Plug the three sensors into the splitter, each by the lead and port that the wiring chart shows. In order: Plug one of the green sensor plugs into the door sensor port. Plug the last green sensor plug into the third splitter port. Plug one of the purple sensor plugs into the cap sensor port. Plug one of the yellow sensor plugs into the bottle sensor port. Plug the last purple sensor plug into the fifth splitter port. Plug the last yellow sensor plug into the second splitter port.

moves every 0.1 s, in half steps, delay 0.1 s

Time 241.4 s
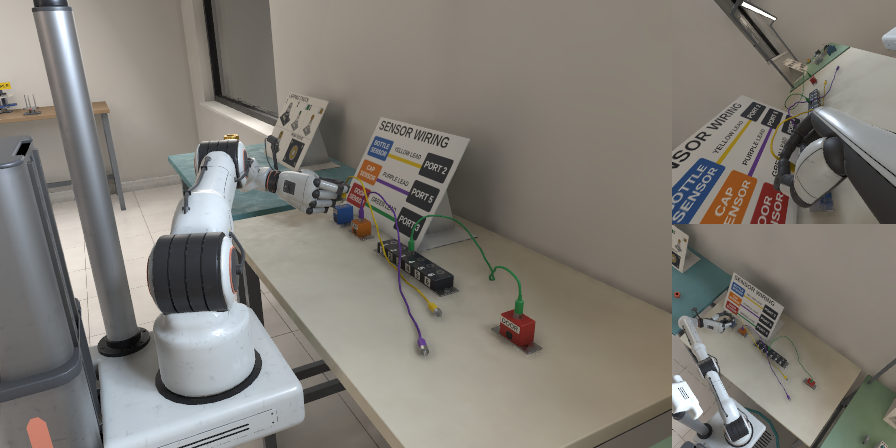C520 R503606607591522535536502407000t524558655i526576657m509564589r485561579l469560572e439562517

R501498497t502516491i503485491r500502497
R503502498t502514493i503487493m500500499r500501499l500500499
R504506499m500500501l501499501
R503508501
R502508499i501487492m500499502r500499501
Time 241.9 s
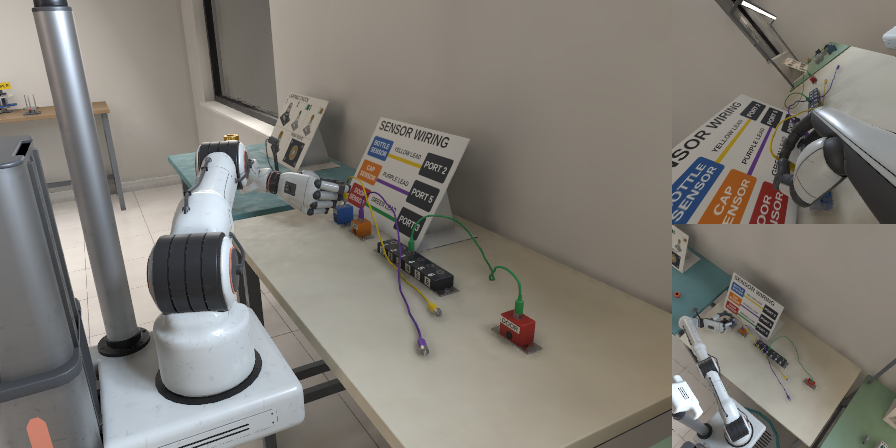C520 R504607607591522535536502407000t526558655i529577658m509565587r486562578l468560571e439563517

R501508497
R499506496
R497504495
R493504493t501516490i500484490l501500501
R490504492t501519488i500482488
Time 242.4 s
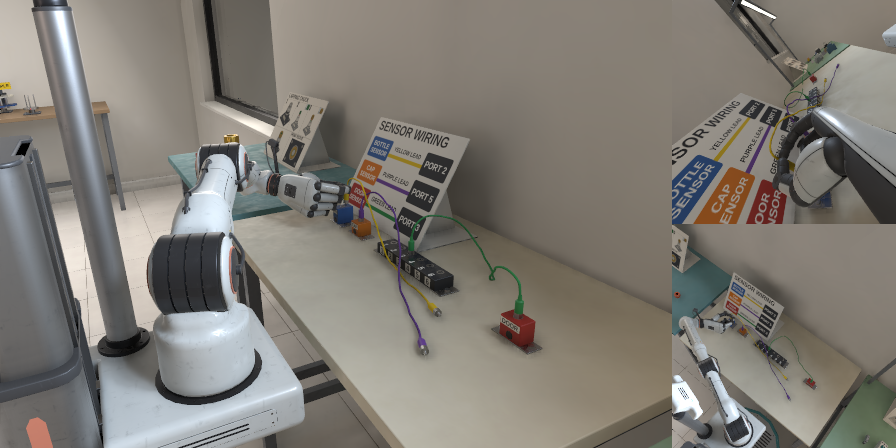C520 R504608607591521536536502407000t526558655i529577657m509564589r486561579l468560571e439564517

R490506492t502522487i502479486
R490508492t504524485i504477484
R491506494t504526483i504475482
Rt504524485i505477484
Rt504526483i505475482
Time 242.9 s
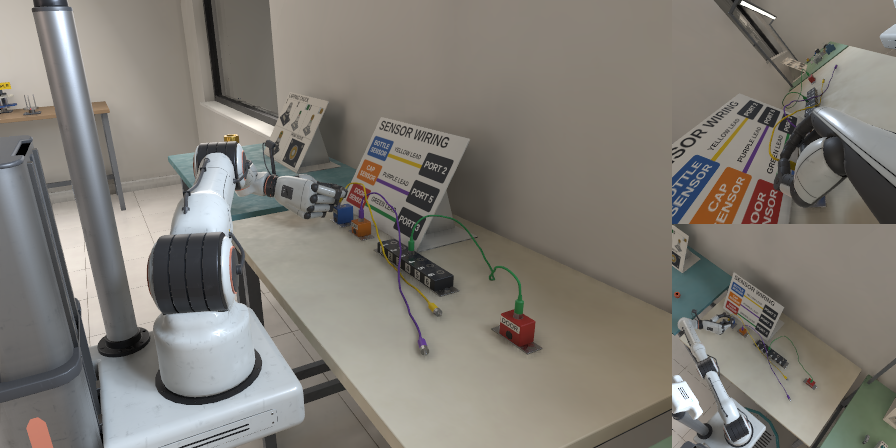C520 R502609606591522536536502407000t524558655i526577657m509564589r486561579l469560572e438563517

Rt505528482i506473481
hold
hold
R499494496
R501488497
R502488499t504525484i505476483
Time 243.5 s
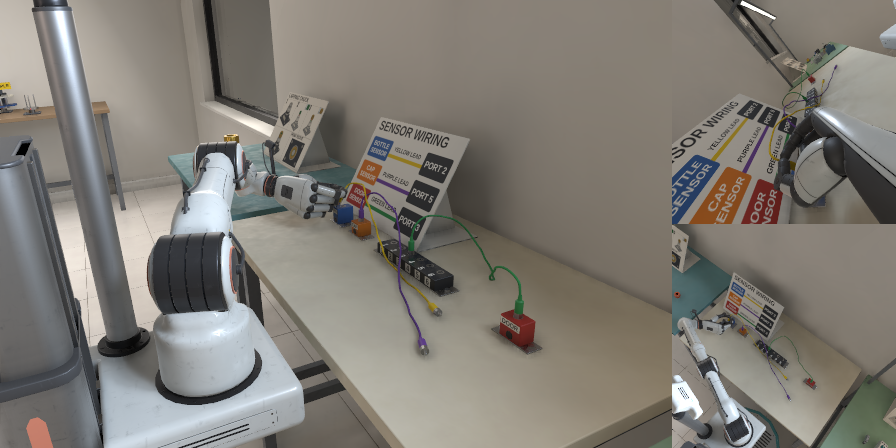C520 R501609606591522535536502407000t524558655i526577658m509564589r486561579l469560572e438563517

R501492497t503521487i504479486m500501498r500501498l500501499
Rt502517490i503483490m500501497r500501497l500501498
Rt502514492i502486492m500501498r500501498l500500499
Rm500500501r499500500
hold
